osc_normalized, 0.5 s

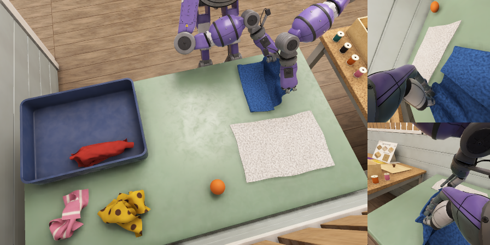R 394 95 87, 1 43 -90, 97 20 11, 0, tips 16 42 124, 22 57 125, 4 54 125, -13 50 122. L 568 90 87, 0 42 -91, -95 29 13, 0, tips 15 -34 125, 22 -49 125, 8 -49 125, -13 -47 122. Base. Camera 980 -497 1040, -36 10 -93, 25 97 1

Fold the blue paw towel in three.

[-0.006, -0.252, -0.020, 0.369, 0.005, -0.002, 1.00, 0.000, 0.000, 0.000, 0.000, 0.000, 0.000, 0.000, 0.000, 0.000, 0.000, 0.000, 0.000, -0.002, -0.277, -0.022, 0.374, 0.005, 0.003, 1.00, 0.000, 0.000, 0.000, 0.000, 0.000, 0.000, 0.000, 0.000, 0.000, 0.000, 0.000, 0.000, 0.000, 0.000, 0.000]
